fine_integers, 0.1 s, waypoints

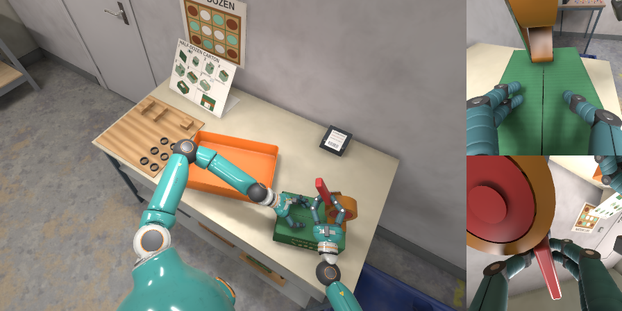R 607 -19 291, 74 65 15, -58 74 -33, 16, tips 0 -17 145, 12 14 146, -12 18 147. L 580 15 122, 52 -65 -55, -82 -56 -11, 63, tips 0 38 145, 12 -44 146, -12 -41 146. Base. Camera 117 -103 1117, 36 43 -83, 76 -65 -1
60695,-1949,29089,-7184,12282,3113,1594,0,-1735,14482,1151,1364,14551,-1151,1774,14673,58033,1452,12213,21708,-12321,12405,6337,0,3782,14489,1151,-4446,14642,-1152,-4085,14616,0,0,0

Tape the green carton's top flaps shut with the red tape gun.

60695,-1949,28489,-7062,12456,3306,93,0,1162,12939,1152,-706,13550,-1152,-419,13763,59443,1560,13213,22264,-7840,9227,7733,0,4745,14538,1152,-4596,14642,-1151,-4685,14660,0,4,5
